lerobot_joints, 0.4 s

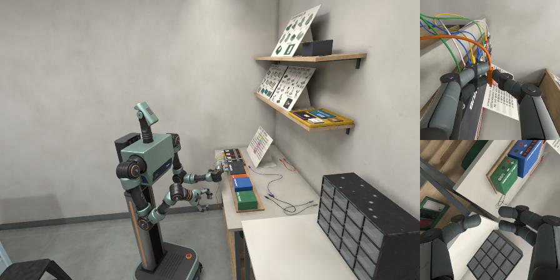R joints 7 0 134 38 -98 -55, 482 -96 1020, 52 61 -60, 1 70 71, 24, tips 0 -21 130, 12 20 131, -12 20 131. L joints -3 3 107 -81 -103 -107, 358 479 943, -18 97 -15, 4 16 99, 3, tips 0 10 145, 12 -9 147, -12 -9 147. Torso joints 701. Base. Camera 909 -1062 1800, -35 87 -35, 93 35 -8
{"right_j1.pos": 6.7, "right_j2.pos": 0.4, "right_j3.pos": 134.3, "right_j4.pos": 38.2, "right_j5.pos": -98.0, "right_j6.pos": -55.2, "right_grip.pos": 19, "right_thumb_x.pos": 0.0, "right_thumb_y.pos": -21.4, "right_thumb_z.pos": 129.8, "right_index_x.pos": 11.5, "right_index_y.pos": 19.7, "right_index_z.pos": 130.9, "right_middle_x.pos": -11.5, "right_middle_y.pos": 19.8, "right_middle_z.pos": 130.6, "left_j1.pos": -2.5, "left_j2.pos": 2.9, "left_j3.pos": 107.1, "left_j4.pos": -81.3, "left_j5.pos": -103.1, "left_j6.pos": -106.7, "left_grip.pos": 2, "left_thumb_x.pos": 0.0, "left_thumb_y.pos": 10.5, "left_thumb_z.pos": 145.1, "left_index_x.pos": 11.5, "left_index_y.pos": -9.2, "left_index_z.pos": 146.7, "left_middle_x.pos": -11.5, "left_middle_y.pos": -9.4, "left_middle_z.pos": 146.6, "t1.pos": 701.0, "forward.pos": 0.0, "left.pos": 0.0, "turn_left.pos": 0.0}

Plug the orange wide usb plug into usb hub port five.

{"right_j1.pos": 6.7, "right_j2.pos": 0.4, "right_j3.pos": 134.2, "right_j4.pos": 38.2, "right_j5.pos": -98.0, "right_j6.pos": -55.2, "right_grip.pos": 19, "right_thumb_x.pos": 0.0, "right_thumb_y.pos": -21.5, "right_thumb_z.pos": 129.7, "right_index_x.pos": 11.5, "right_index_y.pos": 19.8, "right_index_z.pos": 130.8, "right_middle_x.pos": -11.5, "right_middle_y.pos": 19.2, "right_middle_z.pos": 130.6, "left_j1.pos": -3.2, "left_j2.pos": 2.5, "left_j3.pos": 99.1, "left_j4.pos": -79.8, "left_j5.pos": -101.6, "left_j6.pos": -98.1, "left_grip.pos": 0, "left_thumb_x.pos": 0.0, "left_thumb_y.pos": -2.5, "left_thumb_z.pos": 139.1, "left_index_x.pos": 11.5, "left_index_y.pos": 1.2, "left_index_z.pos": 142.2, "left_middle_x.pos": -11.5, "left_middle_y.pos": 1.4, "left_middle_z.pos": 141.7, "t1.pos": 701.0, "forward.pos": 0.1, "left.pos": 0.3, "turn_left.pos": 0.0}
